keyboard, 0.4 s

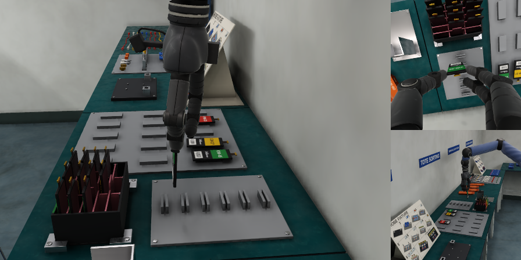R -26 250 586, -8 100 2, 14 -1 99, 37, tips 0 -31 176, 15 31 178, -15 27 177. Camera 416, 0 39 92, 100 0 0

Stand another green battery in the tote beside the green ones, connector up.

> a86 r7 s35 j2 x15 index 0 -2 -1 middle 0 -1 0
